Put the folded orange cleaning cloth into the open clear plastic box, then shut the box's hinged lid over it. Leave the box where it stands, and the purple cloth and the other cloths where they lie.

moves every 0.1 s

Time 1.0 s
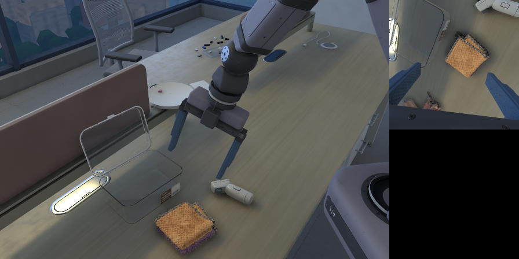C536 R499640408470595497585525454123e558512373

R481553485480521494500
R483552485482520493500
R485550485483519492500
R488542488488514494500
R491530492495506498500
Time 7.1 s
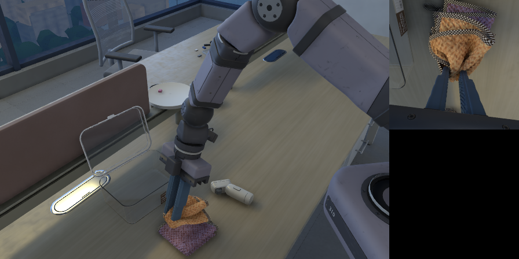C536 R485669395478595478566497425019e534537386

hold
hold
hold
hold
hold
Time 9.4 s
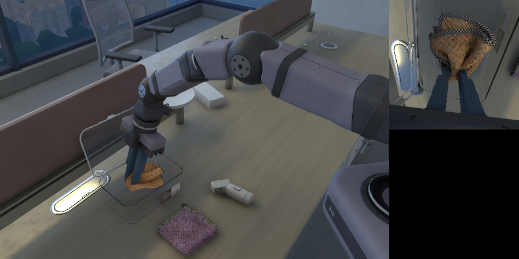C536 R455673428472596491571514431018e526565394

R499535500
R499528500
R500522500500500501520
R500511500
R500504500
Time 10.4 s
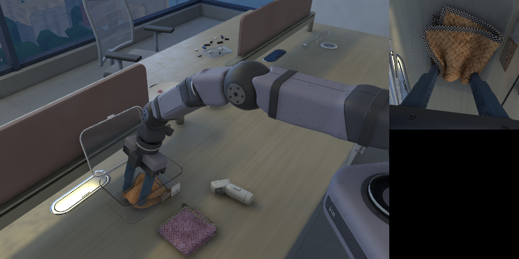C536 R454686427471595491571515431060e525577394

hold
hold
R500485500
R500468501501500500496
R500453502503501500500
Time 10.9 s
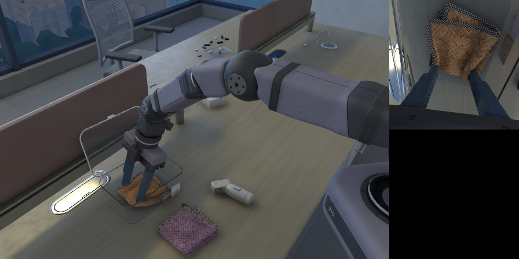C536 R454679428471595492571516431060e525570394

R501446502506502500497
R498443510510502500500
R496444518513503499500
R493444524515503499500
R491446527515503500500
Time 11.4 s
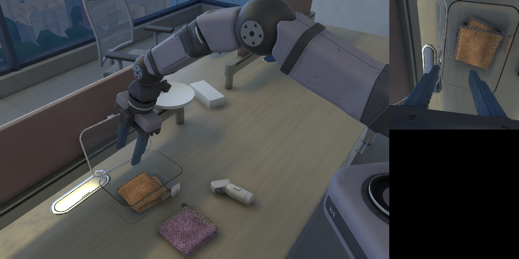C536 R452649434471595513568530433057e528546387

R486451531515504500500
R482462532514504500500
R480478528511502500500
R484491521507501500500
R491498511
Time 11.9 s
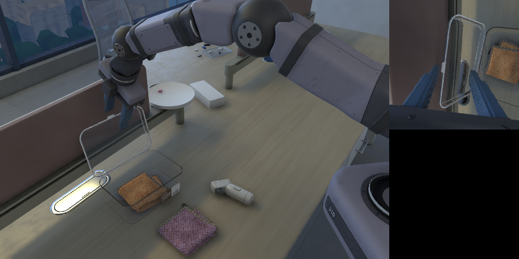C536 R444632449471589534564545438057e526548385

hold
hold
hold
R496510504
R494520508500500500497
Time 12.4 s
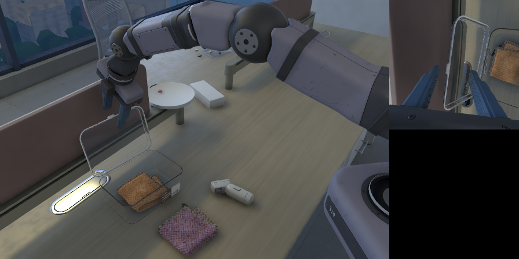C536 R442633451471589535564545438057e525551386

R494526509
R496523506500500500494
R505513497
R513501487500500500500
R521496479499500499500
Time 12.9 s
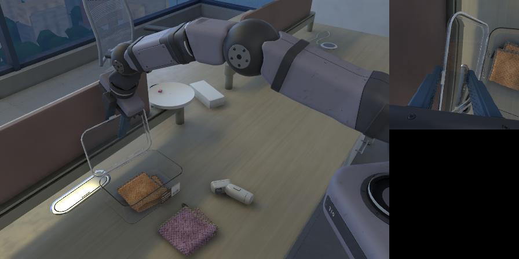C536 R443642451471589535564545438048e524554387

R524496475498500498500
R526499473497500497500
R526503473497500497508
R526511474497500497500
R524518476497500497509
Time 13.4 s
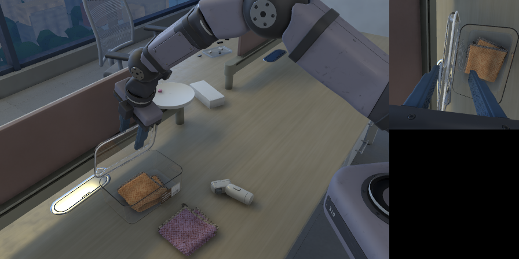C536 R457643437475592531566540436056e530537381

R522525479
R519527481499500499503
R516528484
R512528487
R509528490
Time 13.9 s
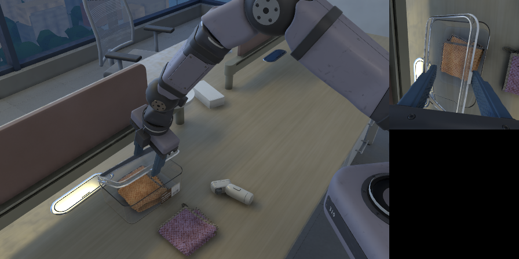C536 R467657428477593530567537436065e530536380

R507525492500500500494
R509520491
R510513490500500500491
R512510489
R511509489
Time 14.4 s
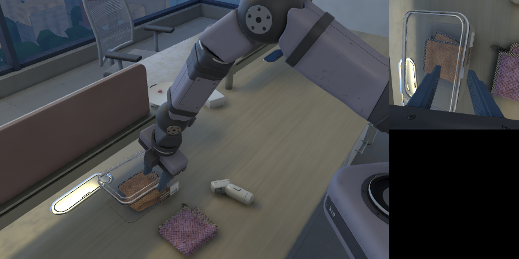C536 R472667423477593530567538436051e528539380

R506510493
R502511498
R500512500
R501513500
R501513500
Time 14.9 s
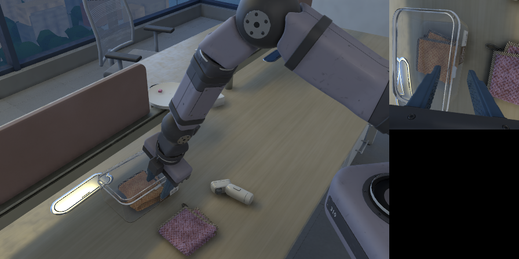C536 R473671421475592530566539436051e526541380

hold
hold
hold
R504494498
R506478497499500498521
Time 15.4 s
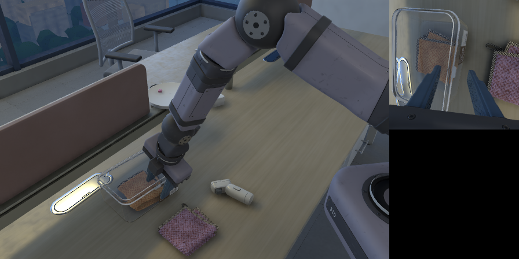C536 R474670421476592530566538436051e527540380

R511462493
R519456487500500499540
R521456485500500499520
R519459486500500499509
R515468489
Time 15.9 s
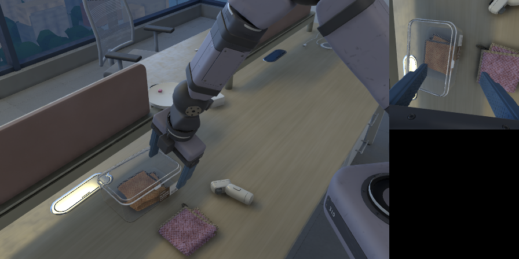C536 R482648415477592530567538436100e540521372

R511479493499501500500
R506490497
hold
hold
hold
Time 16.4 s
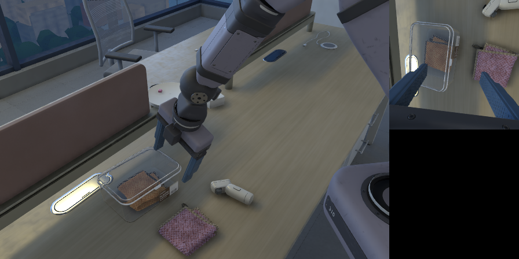C536 R485642414477593530566537435100e544517369

hold
hold
hold
hold
hold
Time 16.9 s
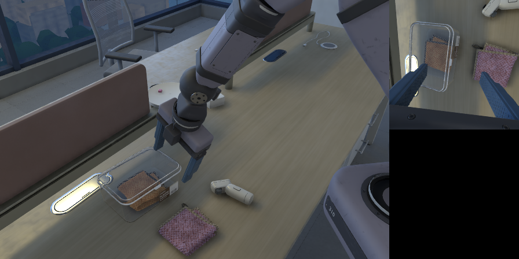C536 R485642414477593530566537435100e544517369

hold
hold
hold
hold
hold
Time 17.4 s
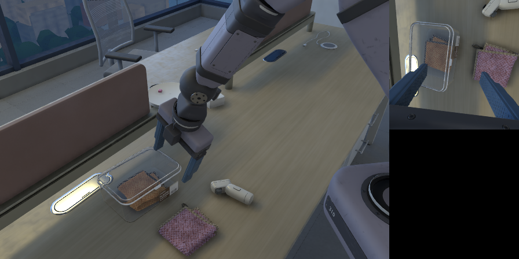C536 R485642414477593530566537435100e544517369

done
